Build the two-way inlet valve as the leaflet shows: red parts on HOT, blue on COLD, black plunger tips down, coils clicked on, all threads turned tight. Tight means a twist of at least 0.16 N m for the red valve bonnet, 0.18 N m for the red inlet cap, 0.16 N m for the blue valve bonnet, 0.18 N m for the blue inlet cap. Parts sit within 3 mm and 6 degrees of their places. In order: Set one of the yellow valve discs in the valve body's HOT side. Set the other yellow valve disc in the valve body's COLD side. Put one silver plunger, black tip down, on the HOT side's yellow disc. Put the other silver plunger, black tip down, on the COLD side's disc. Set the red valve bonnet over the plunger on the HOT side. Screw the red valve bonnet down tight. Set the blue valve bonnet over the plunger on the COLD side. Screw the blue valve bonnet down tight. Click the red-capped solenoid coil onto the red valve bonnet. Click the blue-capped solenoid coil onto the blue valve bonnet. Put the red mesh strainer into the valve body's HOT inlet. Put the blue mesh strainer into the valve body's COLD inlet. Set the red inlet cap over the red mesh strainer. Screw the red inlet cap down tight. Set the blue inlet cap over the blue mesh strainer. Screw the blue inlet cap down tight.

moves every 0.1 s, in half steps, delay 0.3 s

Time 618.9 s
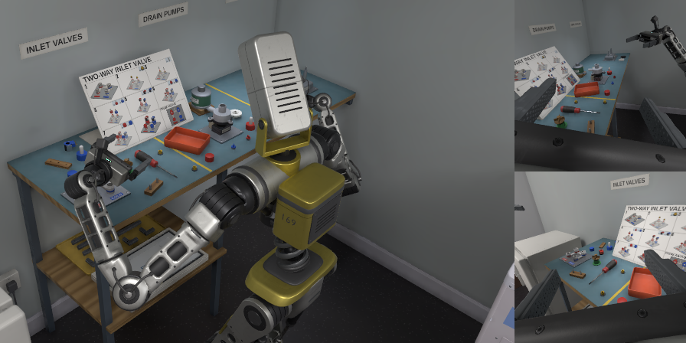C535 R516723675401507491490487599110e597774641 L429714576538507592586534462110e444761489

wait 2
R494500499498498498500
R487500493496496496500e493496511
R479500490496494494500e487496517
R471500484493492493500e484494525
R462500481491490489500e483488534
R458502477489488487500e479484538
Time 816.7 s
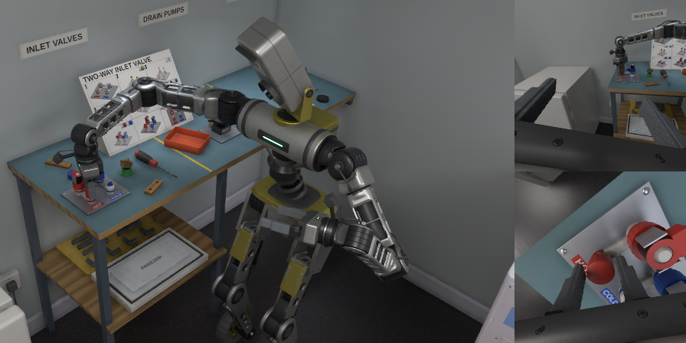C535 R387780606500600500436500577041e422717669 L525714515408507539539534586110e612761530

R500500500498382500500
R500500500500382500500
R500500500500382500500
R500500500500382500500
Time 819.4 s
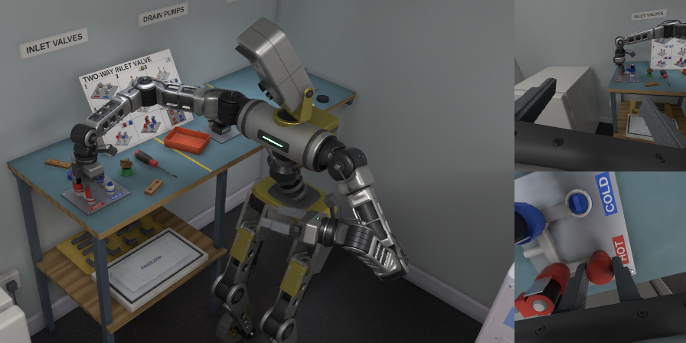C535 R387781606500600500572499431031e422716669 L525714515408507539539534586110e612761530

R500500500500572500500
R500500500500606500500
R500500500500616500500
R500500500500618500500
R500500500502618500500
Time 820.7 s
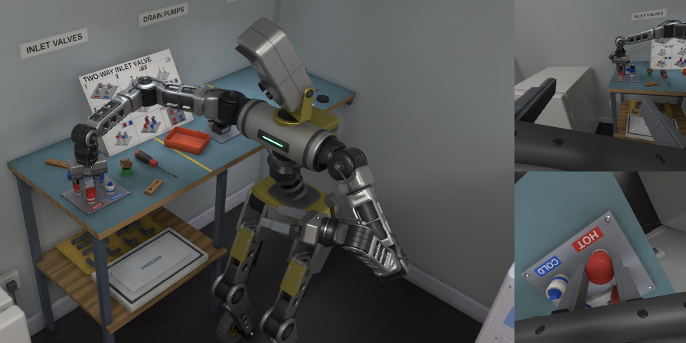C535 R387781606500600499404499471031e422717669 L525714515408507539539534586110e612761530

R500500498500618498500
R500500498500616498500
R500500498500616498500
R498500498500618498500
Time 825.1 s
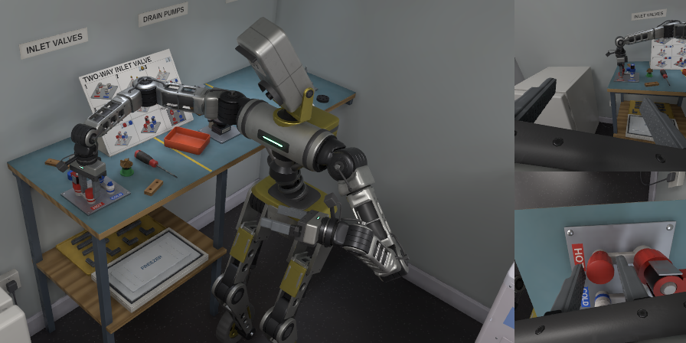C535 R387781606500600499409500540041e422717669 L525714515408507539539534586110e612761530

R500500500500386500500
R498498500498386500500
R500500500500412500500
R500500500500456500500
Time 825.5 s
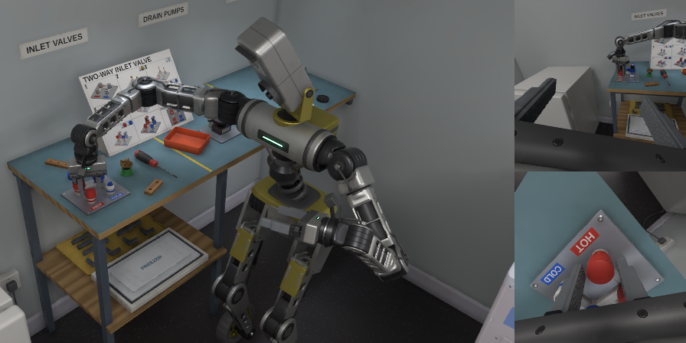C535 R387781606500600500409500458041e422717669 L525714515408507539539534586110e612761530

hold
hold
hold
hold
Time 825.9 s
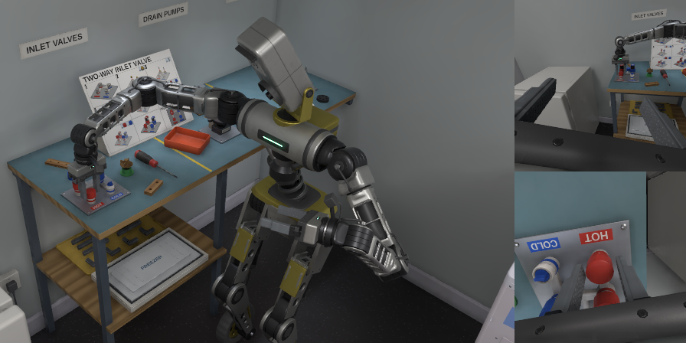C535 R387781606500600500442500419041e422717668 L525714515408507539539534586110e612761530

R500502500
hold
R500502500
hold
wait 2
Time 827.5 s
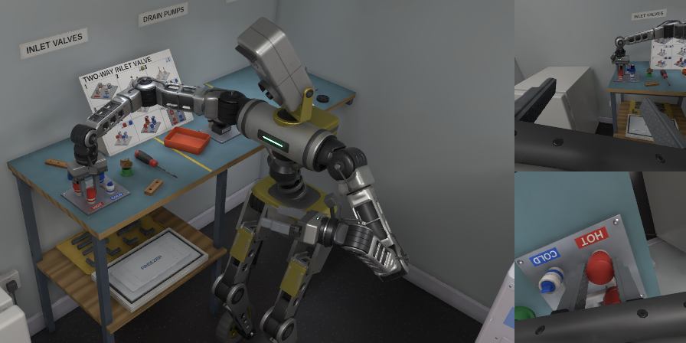C535 R387781606500600499418500443032e422717669 L525714515408507539539534586110e612761530

R500500500502612500500
R500500500502614500500
R500500500500614498500
R500500500500614498500
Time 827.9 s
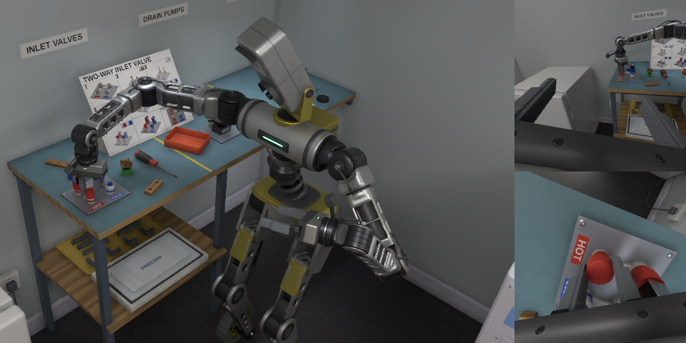C535 R387781606500600499402500522032e422717669 L525714515408507539539534586110e612761530

R500500500500612498500
R500500500500612498500e498494498
R500500500500614498500
R500500500500614498500
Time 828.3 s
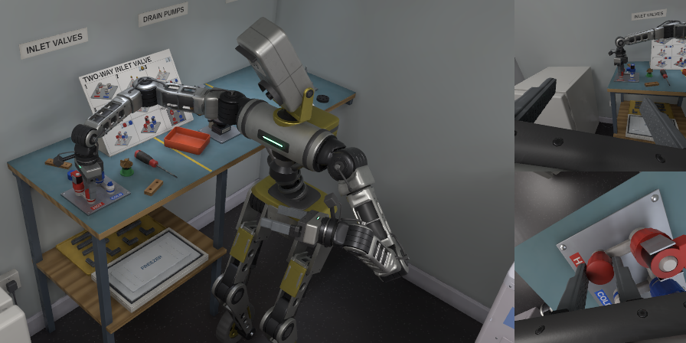C535 R387781606500600499460500592032e422717669 L525714515408507539539534586110e612761530

R500500500500614498500
R500500500500616500500
R500500500500616500500
R498500500500618500500
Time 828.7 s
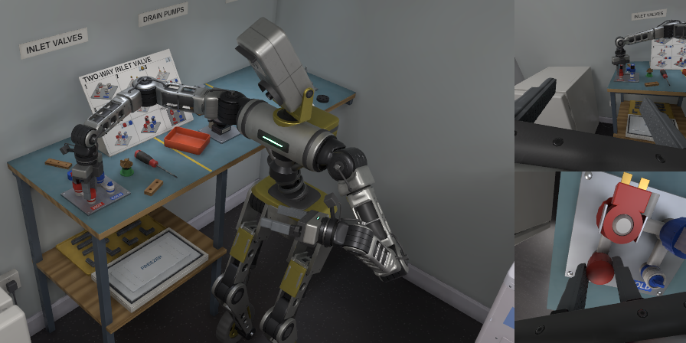C535 R387781606500600499540500592032e422717669 L524714515408507539539534586110e611761530

R498500500500606498500e498492498
R500500500500584498500
R500500500500564500500
R500500500500544500500
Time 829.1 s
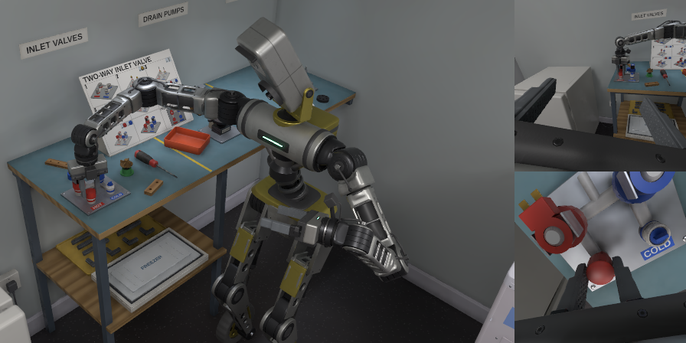C535 R387781606500600499590500543032e422717669 L525714515408507539539534586110e612761530

R498500500502524500500
hold
R500500500500508500500
hold
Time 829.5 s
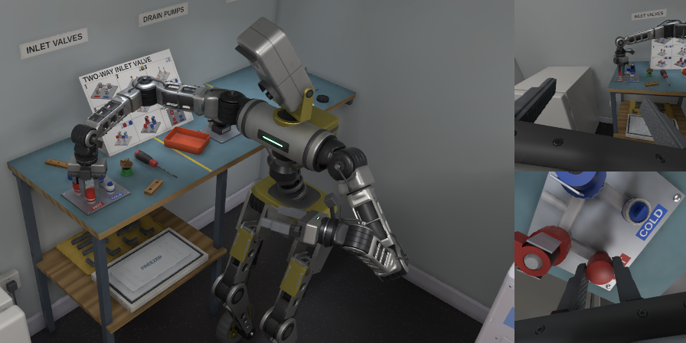C535 R387781606500600499600500505032e422716669 L525714515408507539539534586110e612761530

hold
R500500500500502500510
hold
hold
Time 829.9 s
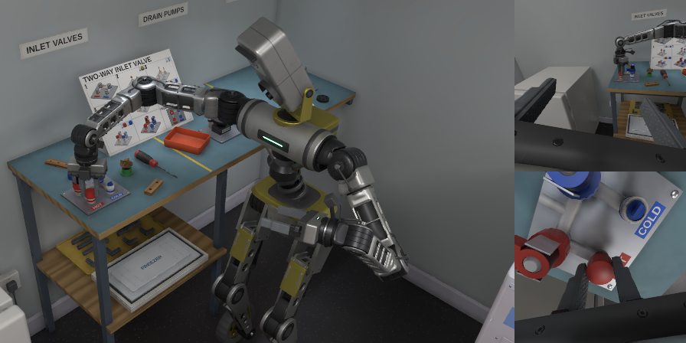C535 R387781606500600500600500502031e422716669 L525714515408507539539534586110e612761530

hold
R498482502
R499450506500496502500
R496430524501482510513
R488432553502462520500
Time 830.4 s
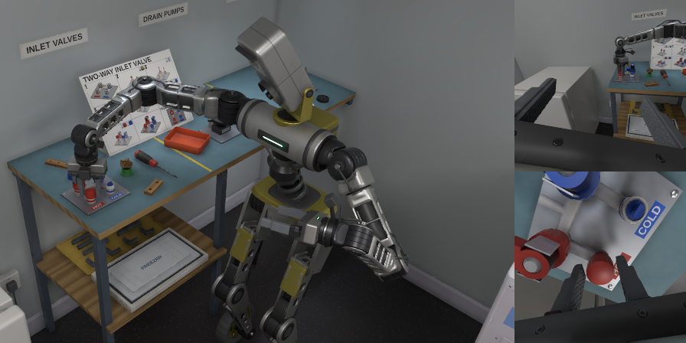C535 R387781606500600500600500502041e422716669 L525714515408507539539534586110e612761530

R482442578502446528500
R479450590507436534500
R480454594513434537500
R479454590515436537500
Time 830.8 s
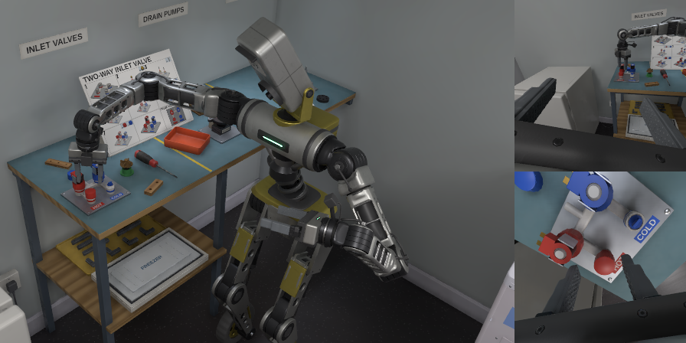C535 R385769612492600499598508516054e424714676 L525714514408507539539533586110e612761530

R483460580517446531500
R487468561516458525500
R491480539511472515500
hold
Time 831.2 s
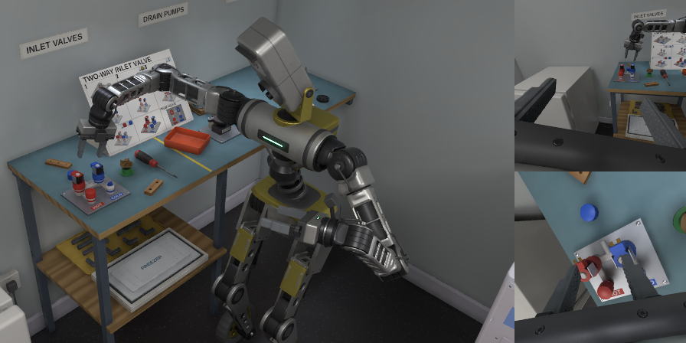C535 R381758632467594497575528559054e435715695 L525714515408507539539534586110e611761530

R498498502502498502500
hold
hold
R488520499499500488500
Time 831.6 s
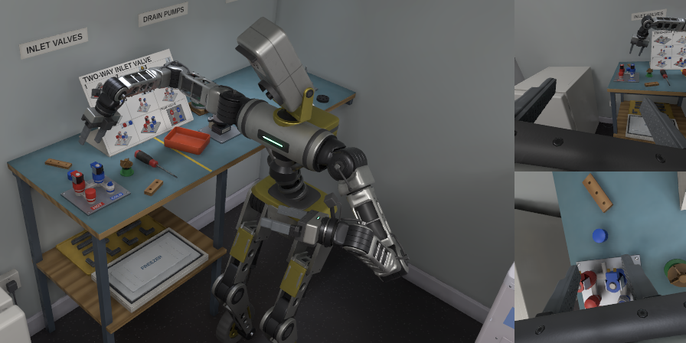C535 R379753641456590496557531576054e441716703 L525714515408507539539534586110e611761530

R472540498500500478500
R462552497502500472500
R462556497503500468500
R459556495503500468500
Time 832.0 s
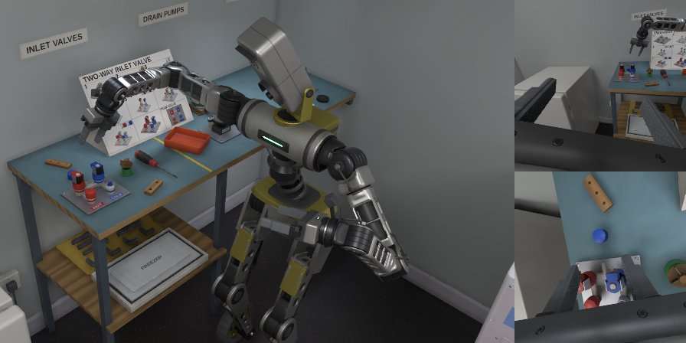C535 R378755641459591496557529576054e440716702 L525714515408507539539534586110e612761530

R459556495503500468500
R462560497502500472500
R468564499502502476500
R478562500501502484500e476508448
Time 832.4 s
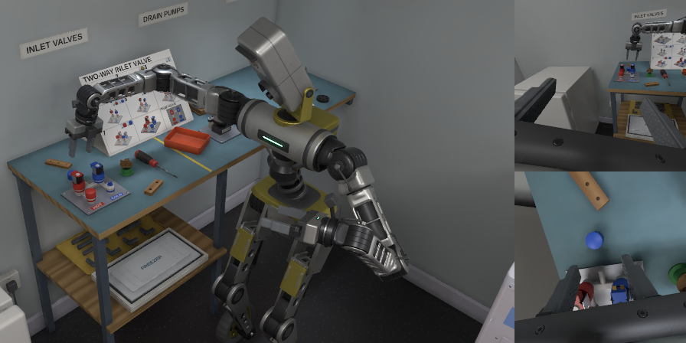C535 R368768640484599498563512577054e429715687 L525714515408507539539534586110e612761530

R488558501e485506469
R494548502500500500500
R500540500
R500524500
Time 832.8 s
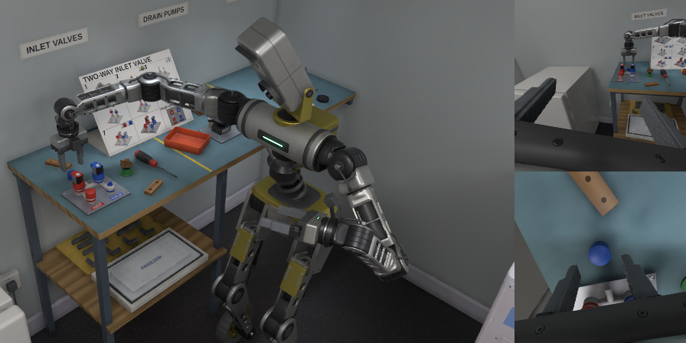C535 R363782639500600500564500577054e424717675 L524714515408507539539533586110e612761530

R500508500500500500500
hold
hold
R500498502
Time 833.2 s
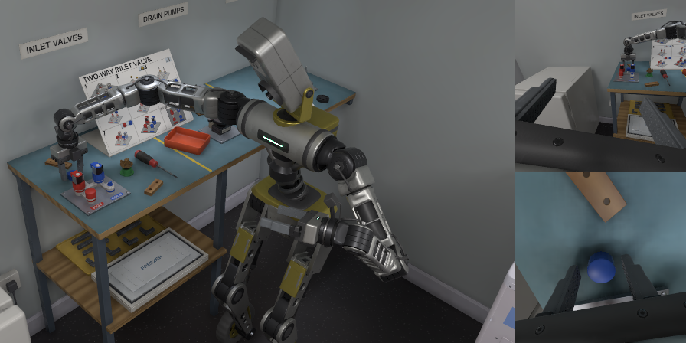C535 R362789639500600500564500577054e424718674 L525714515408507539539533586110e612761530

R500498504500500500466
hold
hold
hold
R500494500
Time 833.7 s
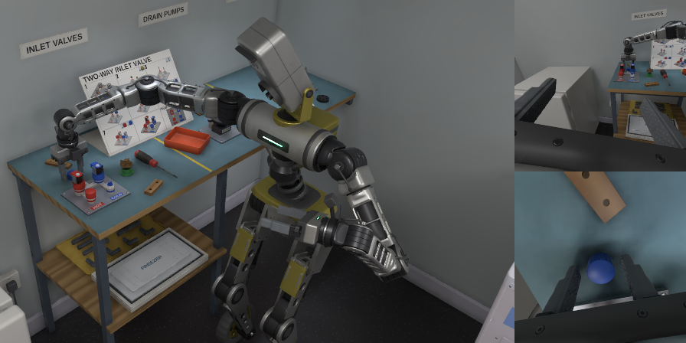C535 R362788640500600500564500577045e424718674 L525714515408507539539534586110e612761530

R500464502
R502434500500494500500
R512420495500470500500
R521428488500444500500
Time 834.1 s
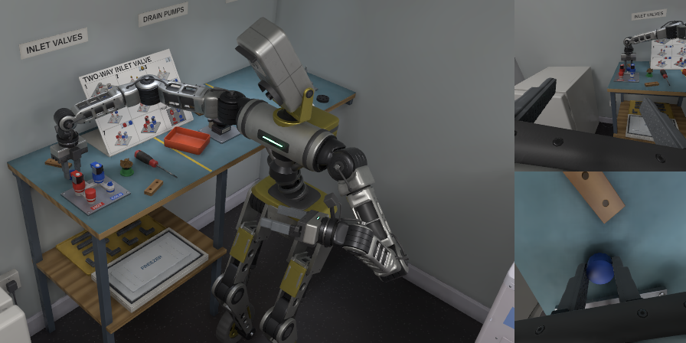C535 R362787640500600500564500577031e424718674 L525714515408507539539534586110e612761530

R529452486500422500500
R533478483500408500500
R535490481500402500500
R537490481500400500500
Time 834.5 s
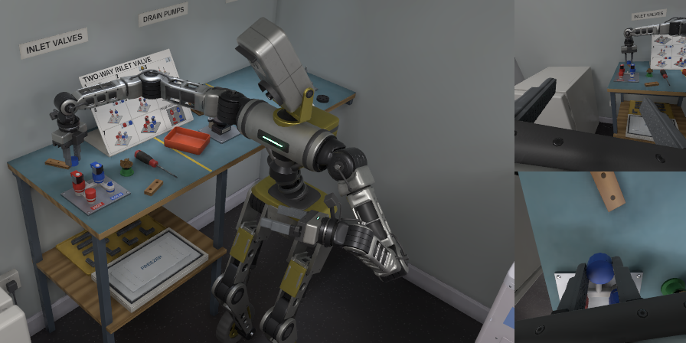C535 R366771638500600500531500595031e426714679 L525714515408507539539534586110e611761530

R537490483500400500500
R537490481500400498500
R535490481500402498500
R535490481500402500500
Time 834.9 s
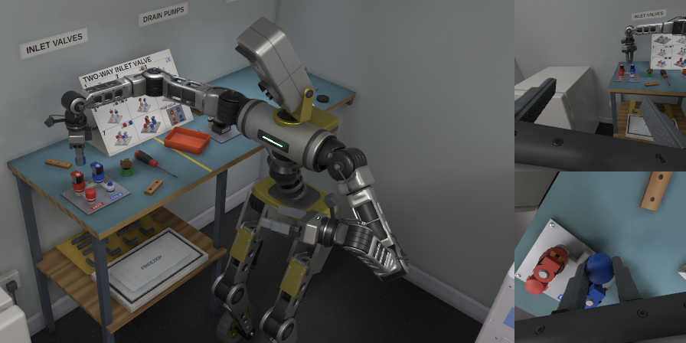C535 R374769634499600500459500591031e427714683 L525714515408507539539534586110e611761530

R545488480500400496500
R558486479501400492500
R551486480502400496500
R537492481500400498500e504494506
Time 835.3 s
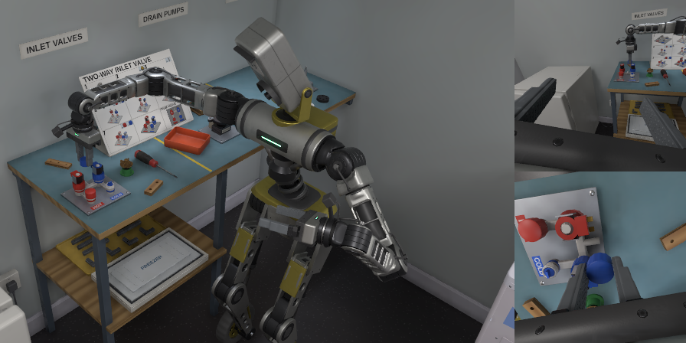C535 R380767630498600500408498540031e428715685 L524714515408507539539533586110e611761529

R533492483500402498500e504494504
R535488481500402500500e504496504
R537490481500402500500e502500502
R535496481500402500500e502500500
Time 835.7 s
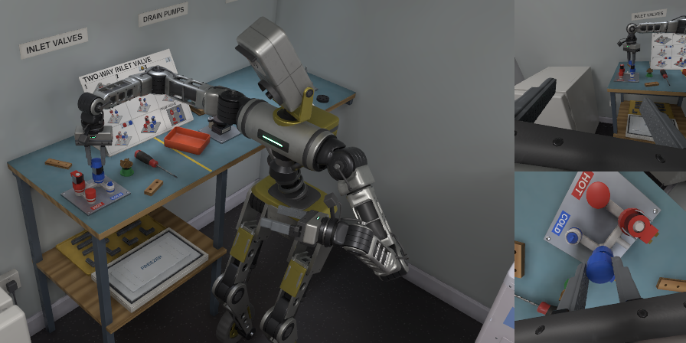C535 R390764626500600500405500468031e429714686 L524714515408507539539534586110e612760530

R531516485500412498500e500502500
R525538488500428498500e502504502
R515552491500458500500
R506550496500484500500
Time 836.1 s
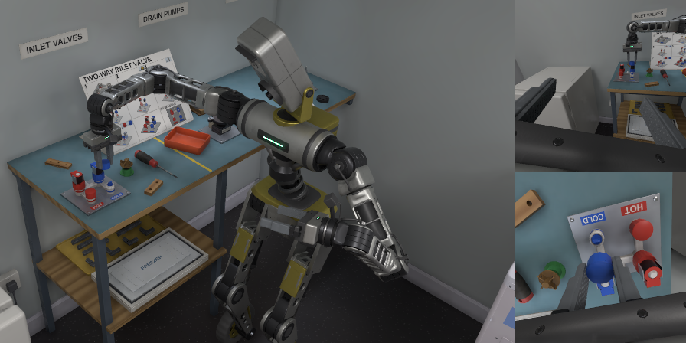C535 R397764622500600500449500414031e429714687 L525714515408507539539534586110e612761530

R500532500
hold
hold
hold
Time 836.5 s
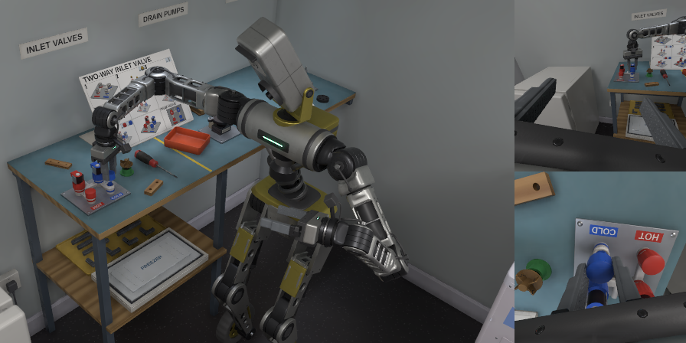C535 R399774621500600500466500406031e429715686 L525714515408507539539534586110e612761530

hold
R498504498
R498510496
R498516498
R500520500
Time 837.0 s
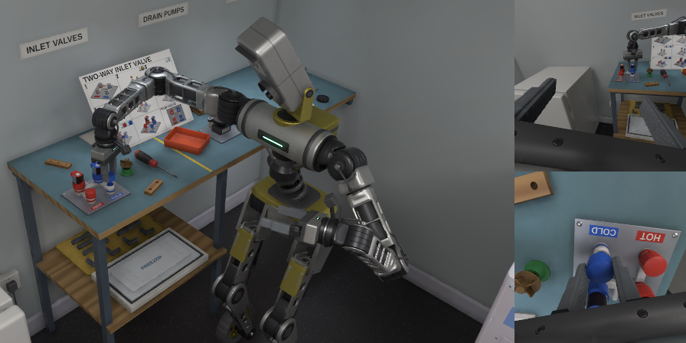C535 R399774621500600500466500406031e429715686 L525714515408507539539534586110e612761530

R500522500
R500522500
R500514500
hold
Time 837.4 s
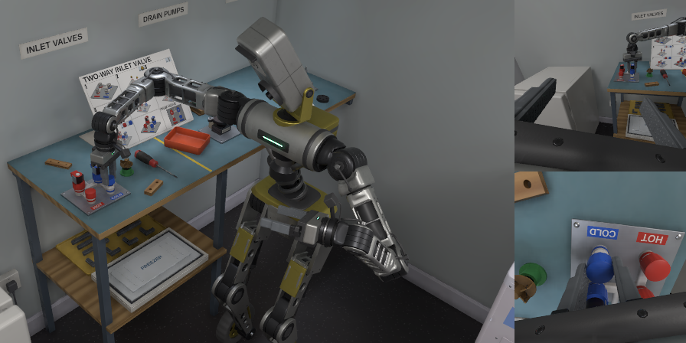C535 R399778621500600500466500406031e429716686 L525714515408507539539534586110e612761530

hold
R498504500498548502500
R498504500500598502500
R498504500500618500500
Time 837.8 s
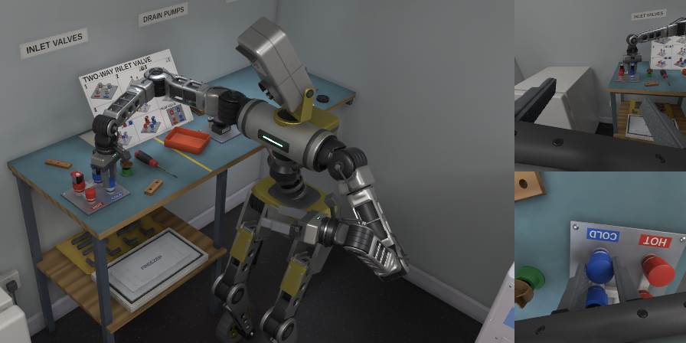C535 R399779621500600500466500406031e429716686 L525714515408507539539534586110e612761530

R498504500500620502500
R498504500500622502500
R498504500500622500500
R498504500500620500500
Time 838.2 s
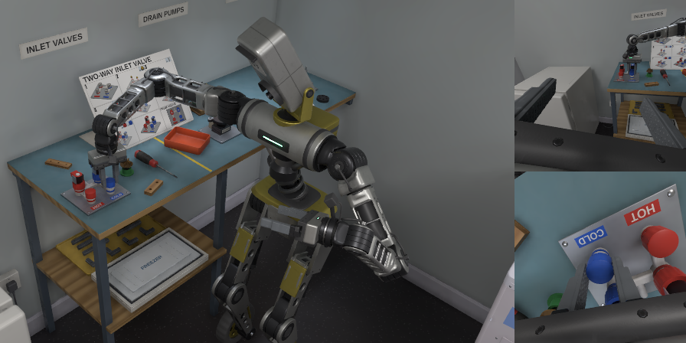C535 R399779621500600500415500447031e429716686 L525714515408507539539534586110e612761530

R498504500500620502500e500494498 Le500500500
R498504500500622500500
R498504500500622500500
R498504500502620500500
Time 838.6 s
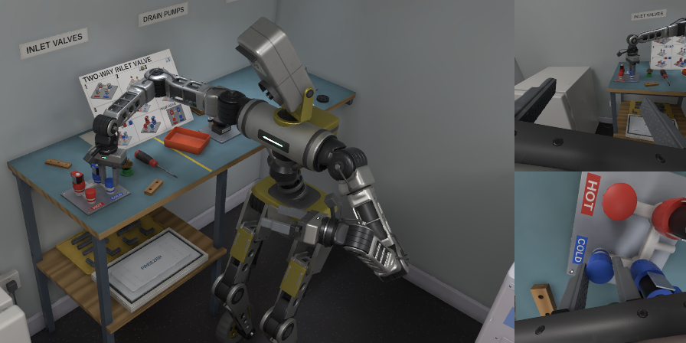C535 R399779621500600500409500542031e429716686 L525714515408507539539534586110e612761530

R498504500502620500500
R498504500500622500500
R498504500500622500500
R498504500502620500500
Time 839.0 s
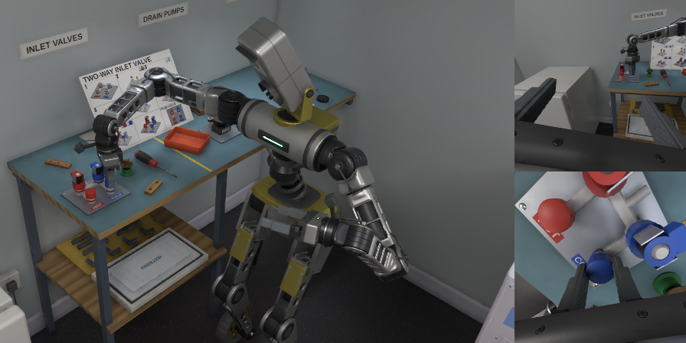C535 R399780621500600499475501597031e429716686 L525714515408507539539534586110e612761530

R498504500502620500500
R498504500500622500500
R498504500500622500500
R498504500500620498500e498494496 Le500500500
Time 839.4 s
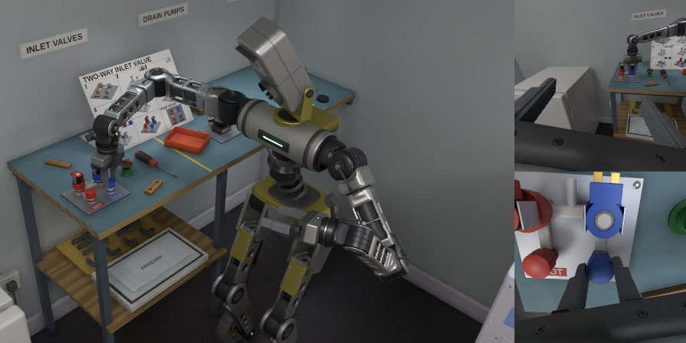C535 R399780621500600500550501587031e429716686 L525714515408507539539534586110e611761530

R498504500500612498500
R498504500500572500500
R498504500500528500500
hold
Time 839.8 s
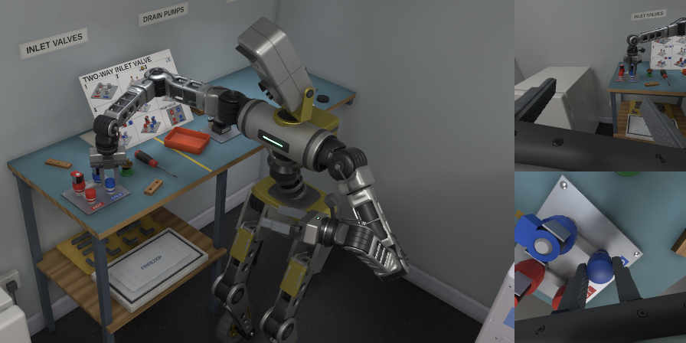C535 R399780621500600500600500508031e429716686 L525714515408507539539534586110e612761530

hold
R500500500
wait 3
R500500500500500500510
hold
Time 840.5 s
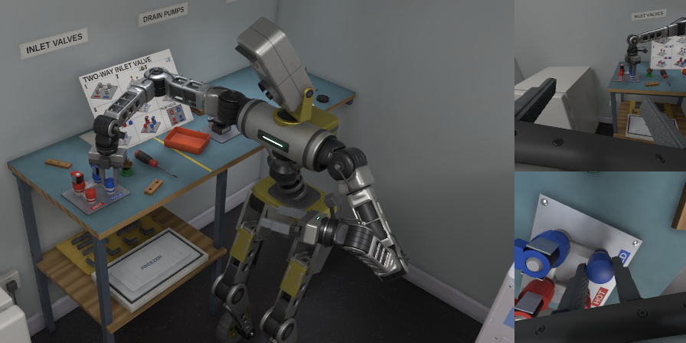C535 R399780621499600500600501496031e429716686 L525714515408507539539534586110e611761530

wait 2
R500500500500498500500
R498502500500462498500
R498504500500416498500
R500502500500390500500
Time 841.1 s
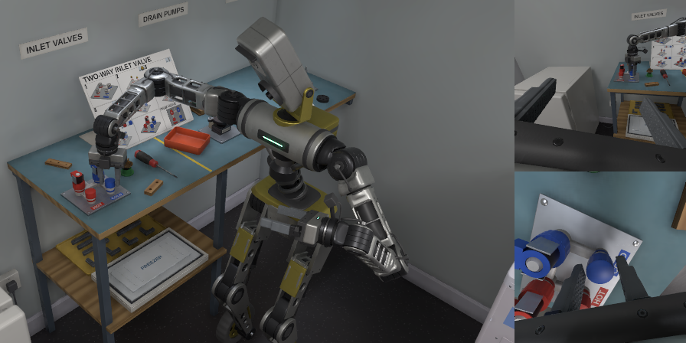C535 R399780621499600500600501496041e429716686 L525714515408507539539534586110e612761530

R500500500500382502500
R500500502500382500500
R500500500500382500500
R500500500500382500500
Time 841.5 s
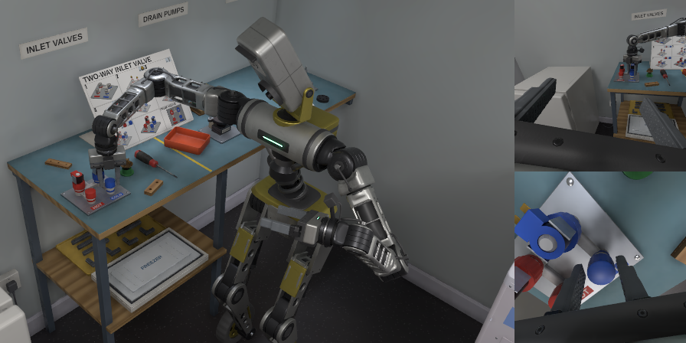C535 R399780621500600500584500554041e429716686 L525714515408507539539534586110e612761530

R500500500500382500500
R500500500500382500500
R500500500500382500500
R500500500500382500500e498494502
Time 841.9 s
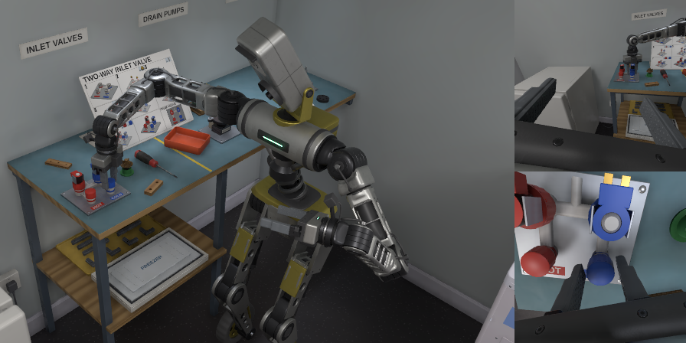C535 R399780621500600500523500597041e429716686 L525714515408507539539534586110e612761530

R500500500500384500500
R500500500498384500500
R500502500500382500500
R500500500500382500500
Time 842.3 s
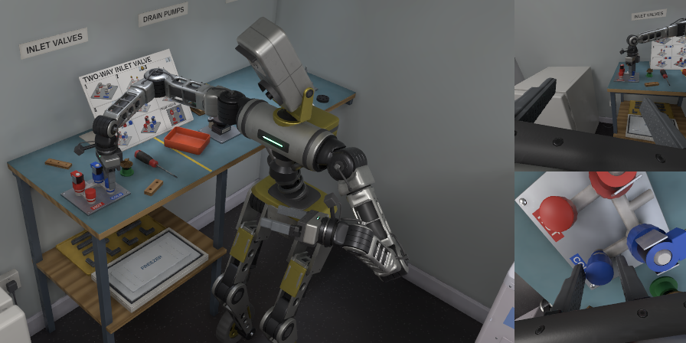C535 R399780621500600500432500573041e429716686 L525714515408507539539534586110e612760530

R500500498500382500500
R500500500500382500500
R500500500500382500500
R500500500500382500500
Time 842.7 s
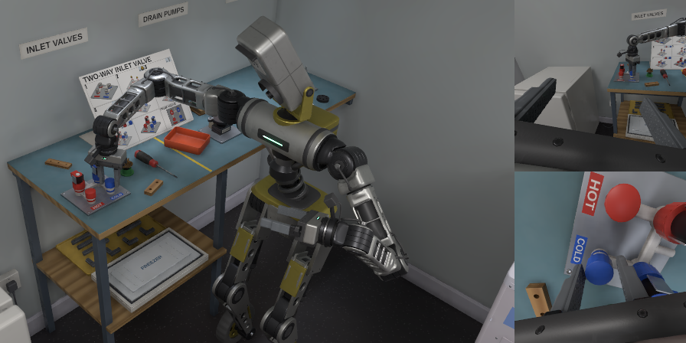C535 R399780621500600500400500495041e429716686 L525714515408507539539534586110e612760530

R500500500500382500500
R500500500500384500500
R500500500500384500500e500494500 Le500500498
R500500500500382500500
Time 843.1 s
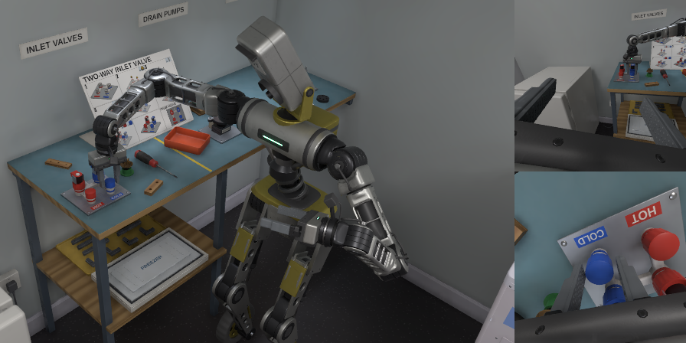C535 R399780621500600500439500420041e429717686 L525714515408507539539534586110e612760530

R500498500500382500500
R500500502502382500500
R500502502500386500500
R500500500500422500500
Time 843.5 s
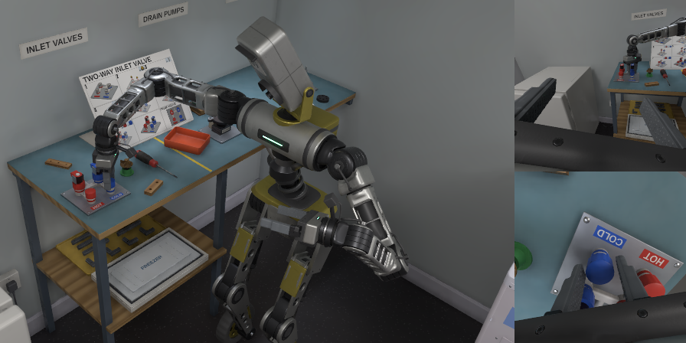C535 R399780621500600499522500402041e429716686 L525714515408507539539534586110e612760530

R500500500500468500500
hold
hold
R500500500500500500479
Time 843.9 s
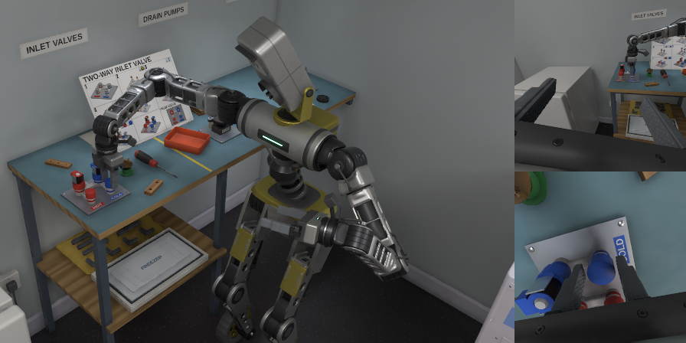C535 R399780621500600500576500435041e429716686 L525714515408507539539534586110e612760530

hold
hold
hold
R498500500500504500500
R498500500500540500500
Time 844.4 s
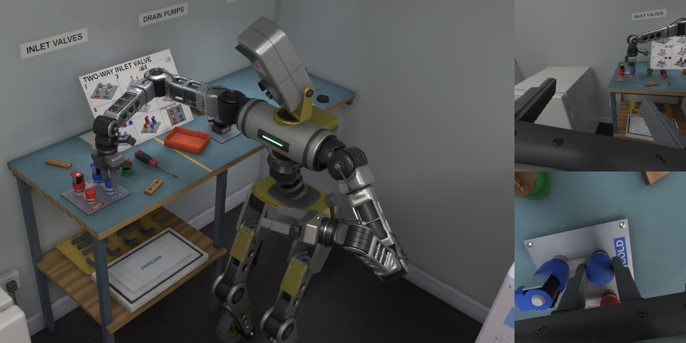C535 R399780621500600500578500438032e429716686 L525714515408507539539534586110e612760530

R498500500500584500500
R498500500500610500500
R498500500500618500500
R498500500500620500500
